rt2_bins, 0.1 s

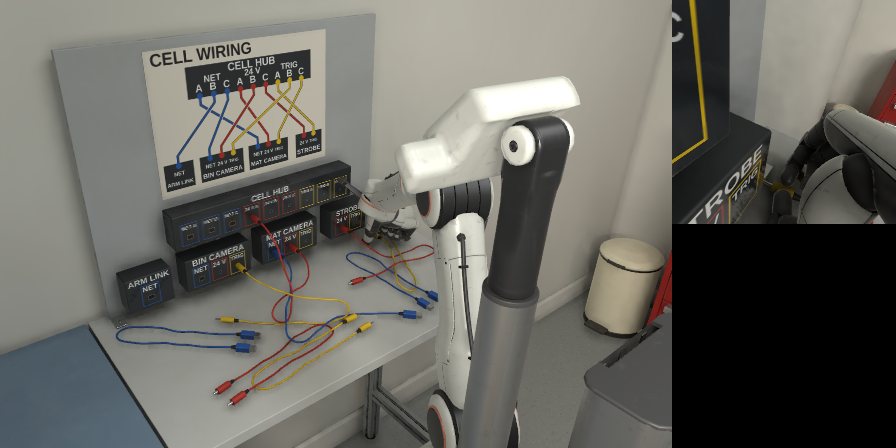R 689 -362 -2, 43 -2 -90, 16 -98 10, 0, tips 25 52 153, 26 80 155, 9 62 101, -14 57 90, -30 56 82. Base. Camera -317 573 772, 69 -55 -47, -62 -79 1

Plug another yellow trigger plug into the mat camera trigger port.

0 128 128 132 130 129 128 255 128 128 128 128 128 128 128 128 126 128 128 127 128 128 127 128 128 128
